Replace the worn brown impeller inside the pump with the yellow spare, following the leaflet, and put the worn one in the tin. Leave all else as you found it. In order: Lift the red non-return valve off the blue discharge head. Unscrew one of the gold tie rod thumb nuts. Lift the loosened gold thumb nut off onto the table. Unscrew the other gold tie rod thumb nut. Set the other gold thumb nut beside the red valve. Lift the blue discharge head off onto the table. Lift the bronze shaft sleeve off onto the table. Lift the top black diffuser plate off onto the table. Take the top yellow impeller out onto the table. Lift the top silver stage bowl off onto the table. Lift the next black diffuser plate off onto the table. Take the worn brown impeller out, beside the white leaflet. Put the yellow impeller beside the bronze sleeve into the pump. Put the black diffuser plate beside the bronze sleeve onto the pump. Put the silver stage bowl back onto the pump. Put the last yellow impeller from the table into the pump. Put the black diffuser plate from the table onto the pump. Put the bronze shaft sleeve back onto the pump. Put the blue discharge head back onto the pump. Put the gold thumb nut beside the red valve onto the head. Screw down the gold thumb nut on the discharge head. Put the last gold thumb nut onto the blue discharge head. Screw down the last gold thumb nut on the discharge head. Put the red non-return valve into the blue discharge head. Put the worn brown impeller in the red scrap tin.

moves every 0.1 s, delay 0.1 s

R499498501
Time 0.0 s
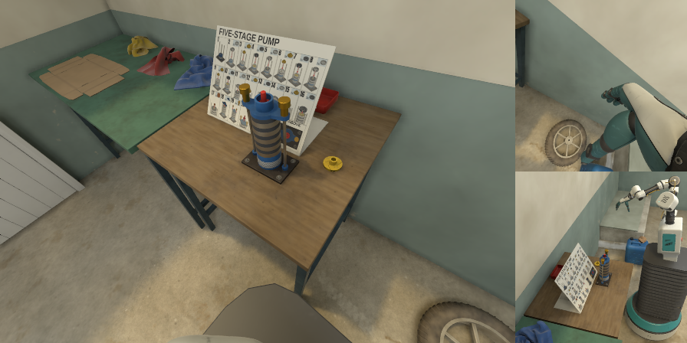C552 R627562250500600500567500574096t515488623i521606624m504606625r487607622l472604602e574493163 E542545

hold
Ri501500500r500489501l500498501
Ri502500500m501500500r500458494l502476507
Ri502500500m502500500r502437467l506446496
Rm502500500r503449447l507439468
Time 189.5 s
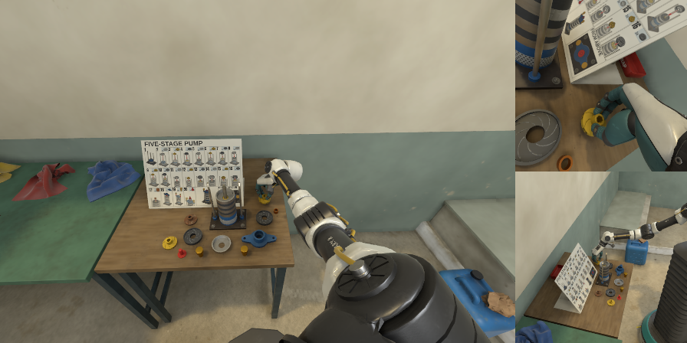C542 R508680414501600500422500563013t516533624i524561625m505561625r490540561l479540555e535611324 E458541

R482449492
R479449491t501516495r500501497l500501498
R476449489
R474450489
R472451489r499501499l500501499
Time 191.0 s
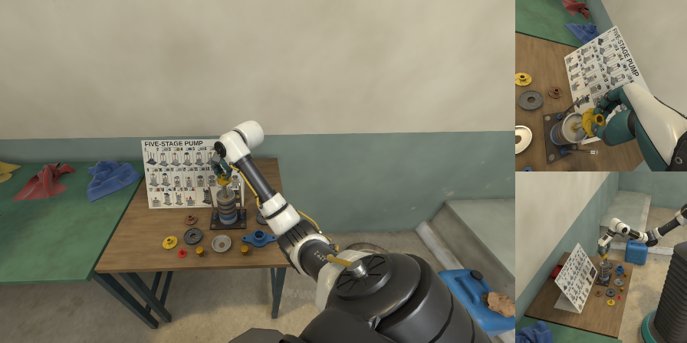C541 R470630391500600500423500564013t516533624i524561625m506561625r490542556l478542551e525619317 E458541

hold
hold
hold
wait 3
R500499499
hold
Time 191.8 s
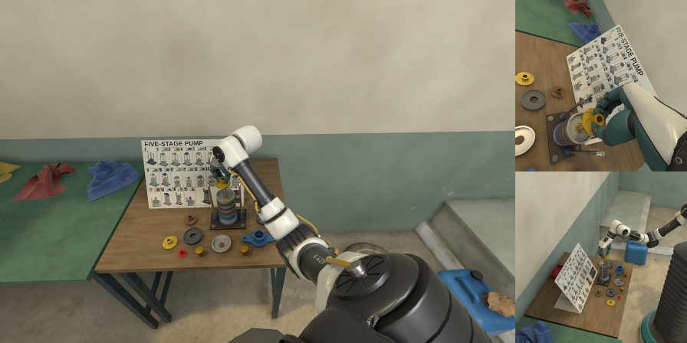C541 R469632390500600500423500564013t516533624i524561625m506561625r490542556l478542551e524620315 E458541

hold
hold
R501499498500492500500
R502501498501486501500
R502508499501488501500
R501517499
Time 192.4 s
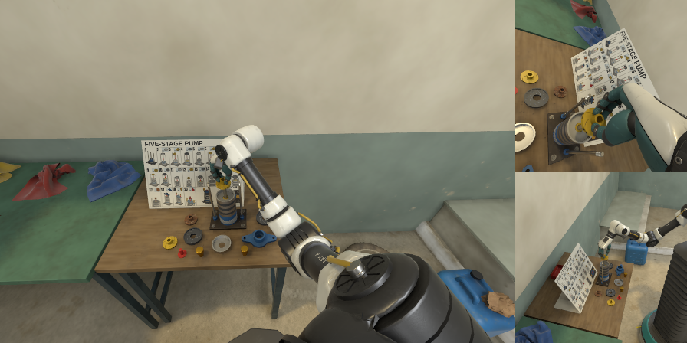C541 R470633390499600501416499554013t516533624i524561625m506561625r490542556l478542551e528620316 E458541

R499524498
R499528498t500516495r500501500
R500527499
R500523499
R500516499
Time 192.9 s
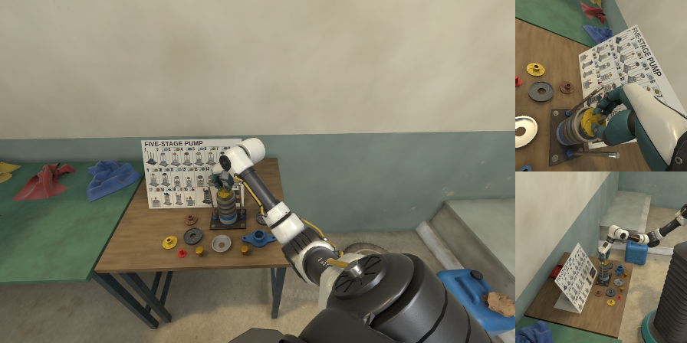C541 R469645390499600501415499552013t515533624i524561625m506561625r490543556l478542551e528622313 E458541

R500510499
R500504499
hold
hold
R500498499
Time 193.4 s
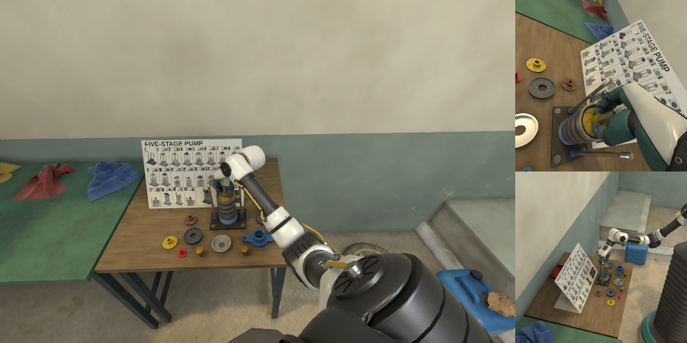C541 R469650390499600501415498553013t515533624i524561625m506561625r490543556l478542551e528624312 E458541

hold
hold
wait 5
Rt500511496i498494498m500494498
Rt500503499i500498499m500498499
Rt500499500i500501500m500501500
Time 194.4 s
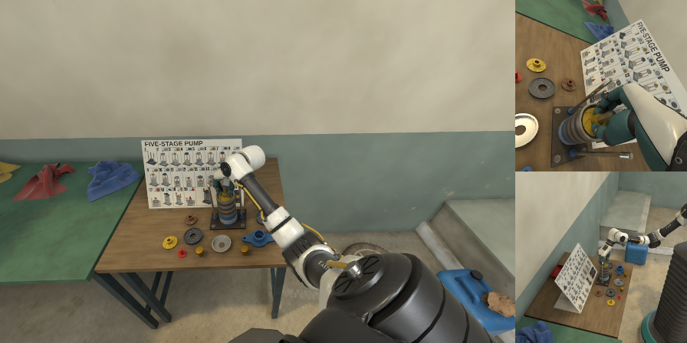C541 R469650390499600501415499553014t515533624i524562625m506561625r490543556l478542551e528623312 E458541

Rt500497500i500503500m500503500
Rt500495500i500505500m500506500
Rt500489500i500510500m500510500r500500503l500499501
Rt500491500i500507500m500508500r500499504l501498505
Rt500495500m500504500r500498507
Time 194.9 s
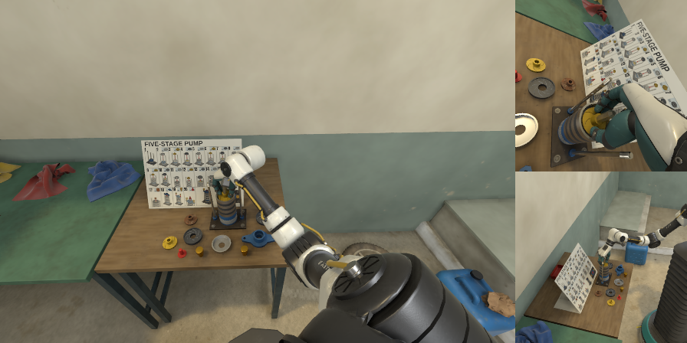C541 R470650390499600501415499553030t515525624i524570625m506570625r490543557l478541551e528623312 E458541

Rr500499504
Rr500500503l500499504
R500496498t500499501r500500502l500500504
R500487498
R500477499r500500502
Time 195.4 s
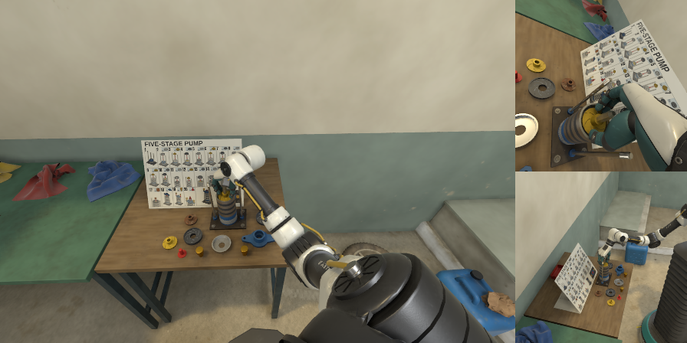C541 R469649390499600501415499553035t515522624i524572625m506572625r490542564l478539559e528623312 E458541

R500466499r500499501
R502459500r500499501
R510456504r500499501
R521461509500501500500
R536480515
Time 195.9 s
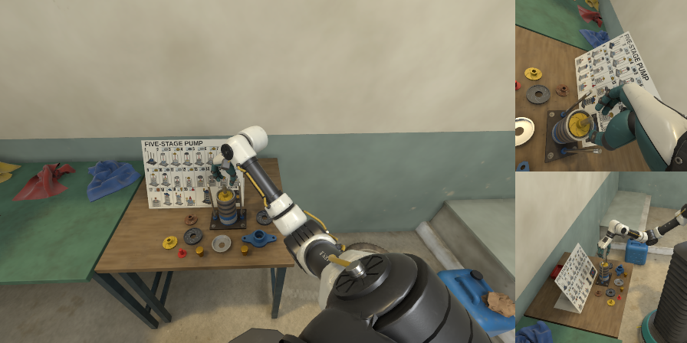C541 R472632391499600501415499553036t515521625i524572625m506572625r490540566l478539559e530619317 E458541

R546503518499501500500
R547526514
R541538506500501500500
R533547497
R527551492500501499500
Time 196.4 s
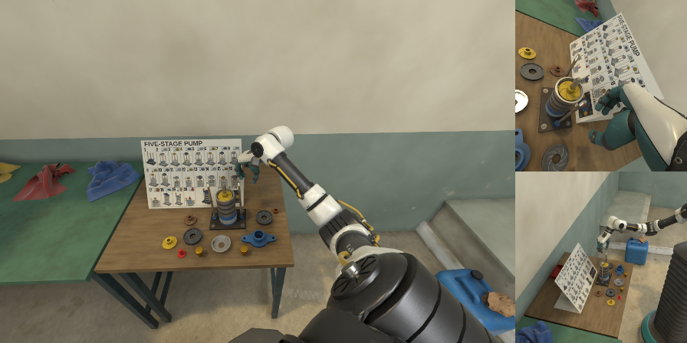C542 R492640397499600500416499554036t515521625i524572625m506572625r490540566l478539559e550612319 E458541

R522553489
R520554488500501500500
R519554488500501500500
R518552488
R513541491
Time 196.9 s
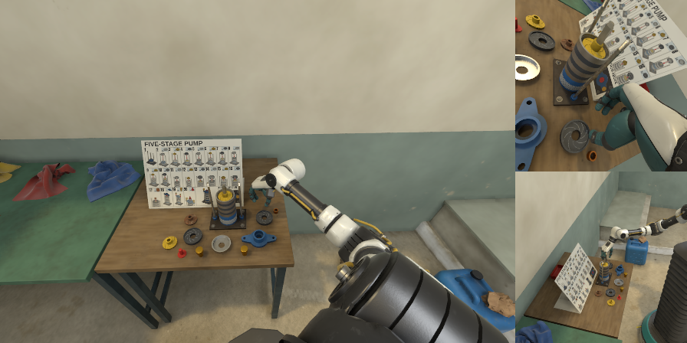C541 R504668393500600500417500555036t515521625i524572625m506572625r490540566l478539559e560617310 E458541

R508529494
R503514497
hold
R499498499
hold
hold
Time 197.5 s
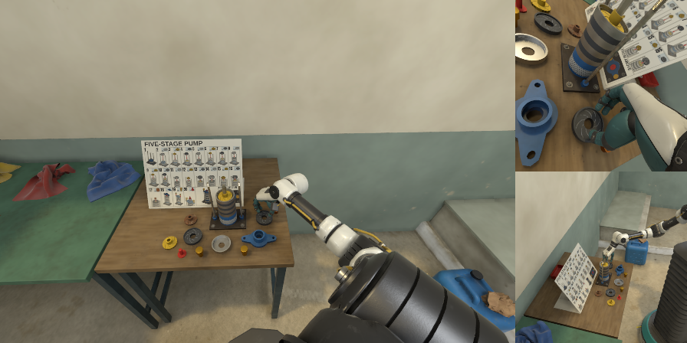C541 R507679391500600500417500555036t515521625i524572625m506572625r490540566l478539559e560620306 E458541

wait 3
R499498500
hold
R499499499
hold
Rt500499499i500501500m500501500
R499498499500501500500t500487499i500513500m500513500
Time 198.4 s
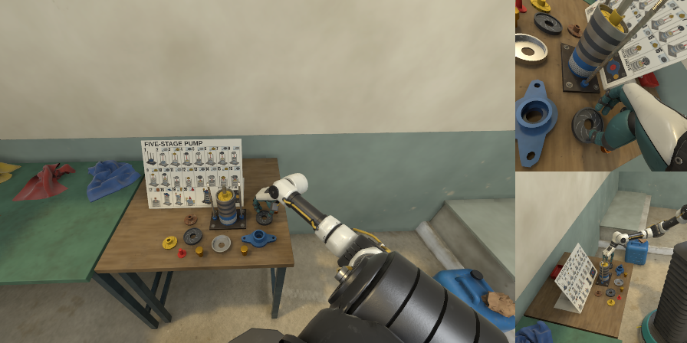C541 R506679391500600500417500555036t515521625i524572625m506572625r490540566l478539559e559620306 E458541

Rt500476500i500524501m500524500
Ri500521500
hold
R500504499
R500513498
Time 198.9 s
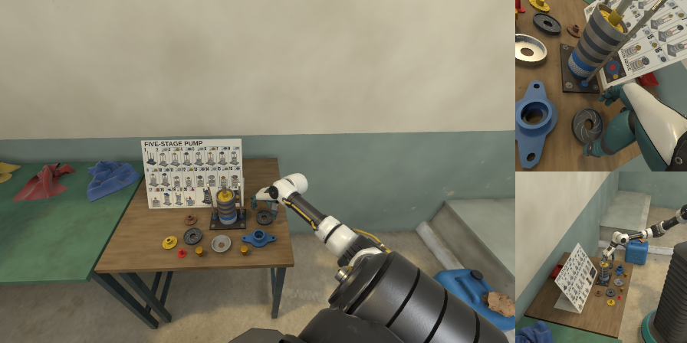C541 R506679391500600500417500556083t515498625i524595625m506596625r490540566l478539559e559620306 E458541

R499519498
R499520499
R499514499
R500506499
R500500499
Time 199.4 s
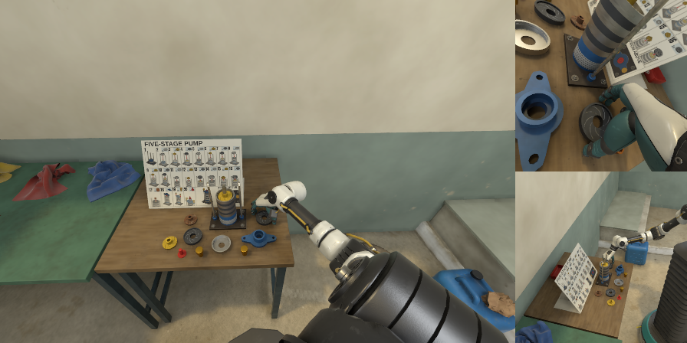C541 R506687390500600499417500556084t515497625i524596625m506596625r490540566l478539559e555622305 E458541

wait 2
Rt500506500i500492500m500493500
Rt500511500i500487500m500488500
Rt500510500i500494500m500489500
Rt500503500i500495500m500495500
Ri499498500m501500500
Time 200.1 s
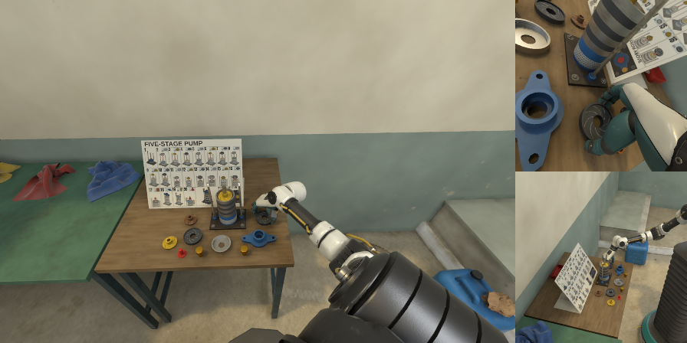C541 R506688391500600500417500556067t515505625i524587625m506587625r490540566l478539559e555623305 E458541

Rt500505500i499495500m500498500r500500498l501500499
R499496499t500509500i499495500m500497499r500500497l501500497
R499487499
R500474499t500509500i500494500m500495499r500500497l501500497
R500458499r500500497
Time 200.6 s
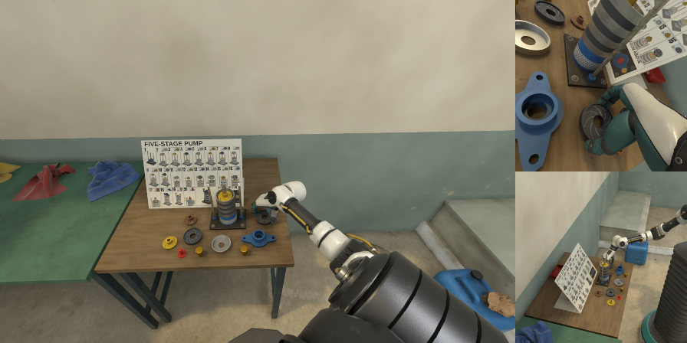C541 R506686390500600500417500556066t515505625i524586625m506586625r490540563l479540557e555622305 E458541

R498446499t501509500l500500498
R496440499500499500500m500496500r500500497l500500498
R495439499
R493440499r500501497l500501498
R490441499
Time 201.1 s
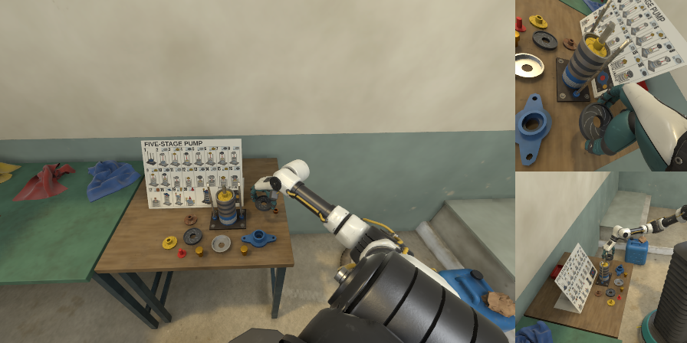C541 R505661391500600500417500555066t515505625i524585625m506586625r491540559l479540554e567613309 E458541

R486441499
R481443498r499501499l500501498
R473447499500499500500
R464455499
R453470499r500501499
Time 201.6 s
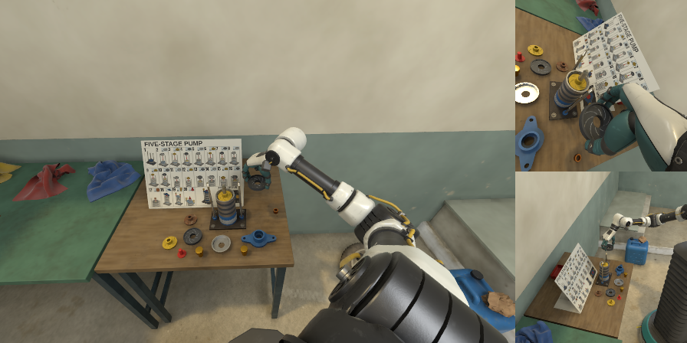C541 R498633390500600500417500555066t515505625i524585625m506586625r490542557l478541551e566605318 E458541

R445487498
R443503497
R449514497
R467520498
R484520498
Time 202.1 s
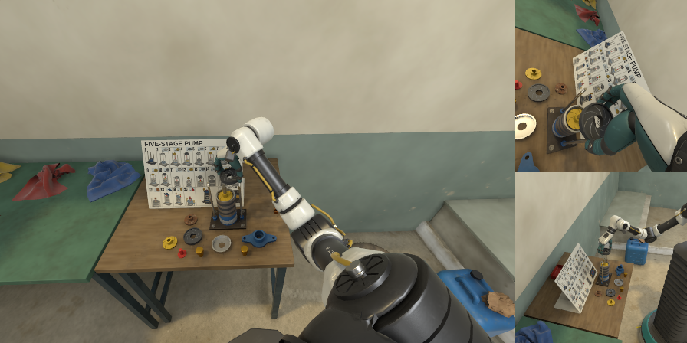C541 R473629390500600499416500555066t515505625i524585625m506586625r490542556l478541551e531617319 E458541

R497512499
hold
hold
R499498498
hold
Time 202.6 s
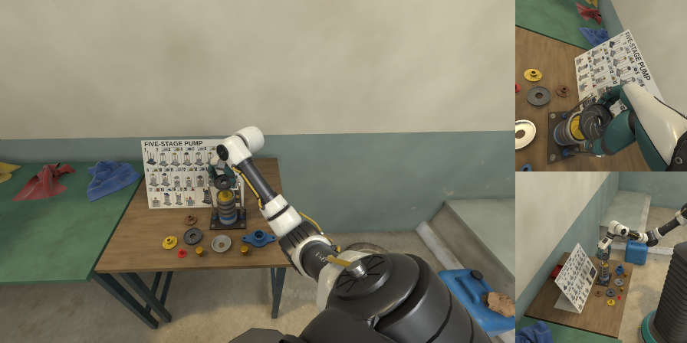C541 R469634390500600500416500555066t515505625i524585625m506586625r490542556l478541551e526620316 E458541

R499502498
R500508499498500501500
R500516499
R501523499
R500526498
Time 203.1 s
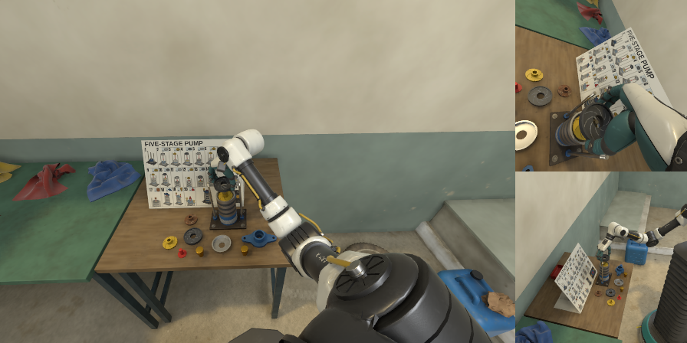C541 R469638390499600498416500555066t515505625i524585625m506586625r490542556l478541551e526620316 E458541

R500523498
R499516498
R499511498
R500506499
hold
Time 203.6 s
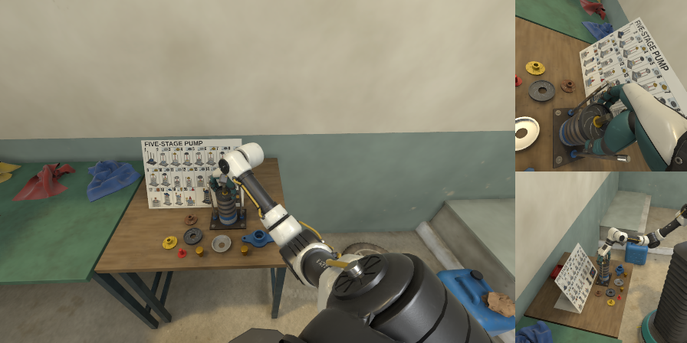C541 R469649390499600498416500555066t515505625i524585625m506586625r490542556l478541551e527623312 E458541

hold
R500498498
hold
Rt500507500i499496500m500497500
Rt500502500i500499500m500499500
Rt500499500i500501500m500501500
Rt500497500i500504500m500504500
Rt500495500i500507500m500507500
Rt500489500i500512500m500512500r500498503l501498503
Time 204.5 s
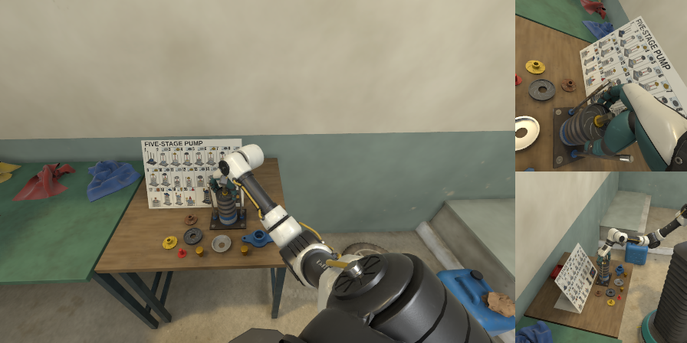C541 R469650390499600498416500555069t515503624i524587625m506587625r490542556l478541551e527623312 E458541

Rt500493500m500509500r500498506l500498505
Rt500497500i500505500r500499505l500499504
R500496499r500500503l500500502
R500487499t500501500r500500502l500500503
R500476499r500500502l500500503
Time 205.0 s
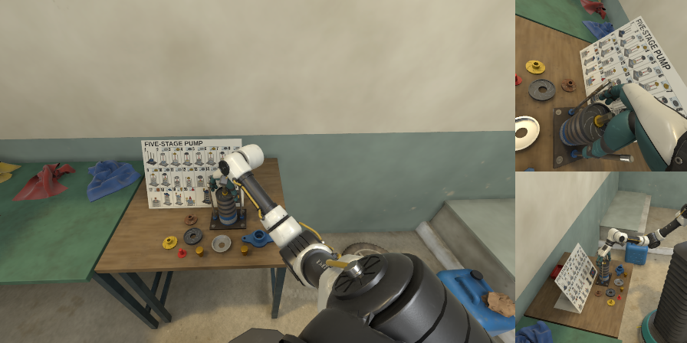C541 R469650390499600498416500555089t515495625i524599625m506598625r490541562l478540555e527623312 E458541

R500466499r500500502
R500461496r500500502l501500502
R504459489r500500502
R508465480r500500502
R512488467
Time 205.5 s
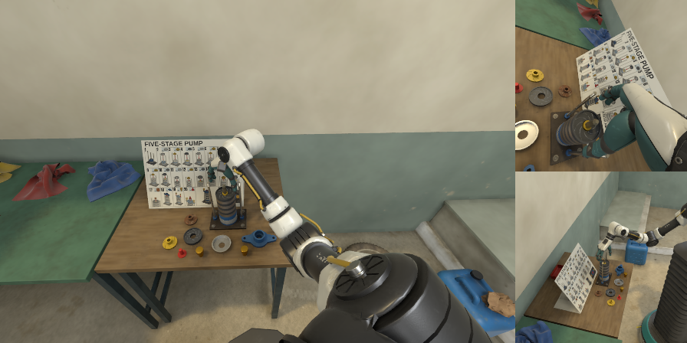C541 R469635389499600498416500555088t515496625i524599625m506598625r490540565l479539559e528620316 E458541

R511512456
R500526451500500500500
R488529454
R482537462500501499500
R483545472
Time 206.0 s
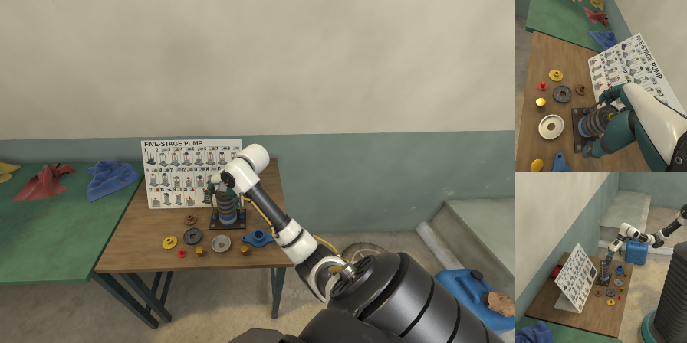C541 R470639369499600499416499555088t515495625i524599625m506598625r490540566l479539559e534629303 E458541

R488553482
R493556489501500500500
R497555493501500500500
R498552495
R498541497
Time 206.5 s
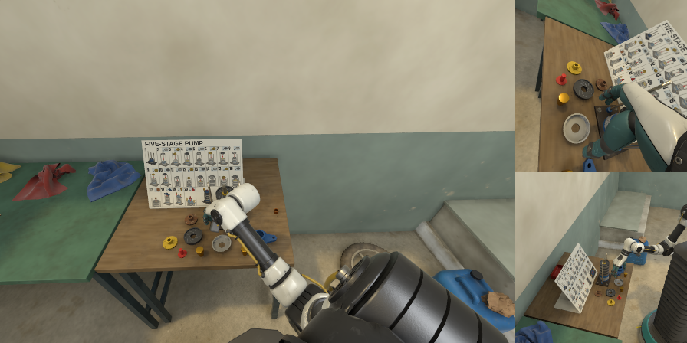C541 R466665361500600499417500556088t515495625i524599625m506598625r490540566l479539559e529637285 E458541

R499528498
R499513499
hold
R499499499501500500500
hold
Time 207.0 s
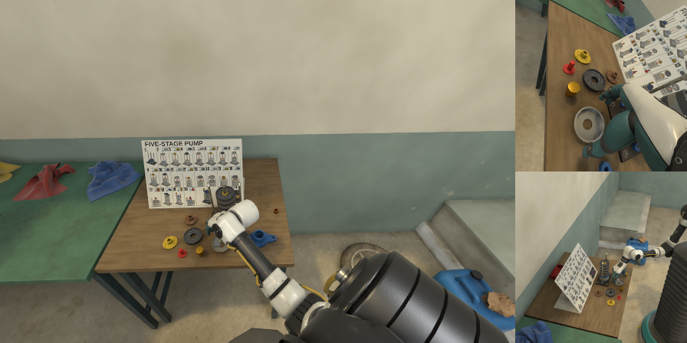C541 R465678360500600499417500556088t515495625i524599625m506598625r490540566l479539559e528638282 E458541

hold
R500500499i499499500m500499500
R499507499t500502500i499498500m500498500
R499515499t500506501i499497501m500497500r500500497l500500498
R499520499t500501500i500499500m500499500r500499500l500499500
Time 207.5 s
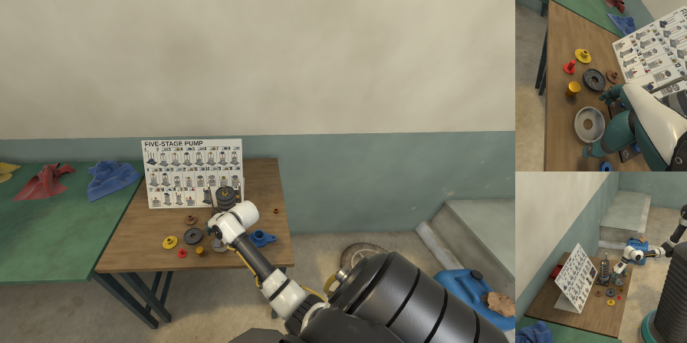C541 R465680360500600500417500556087t515496625i524597625m506598625r490540566l479539559e528638281 E458541

R500519499t500505500i500497500m500497500r500500499l500500499
R500512499t500499500i500501500m500499500r500500501l500500501
Rt500498499i500501499m500501500r500500501
hold
R499498499m500501500r500500501
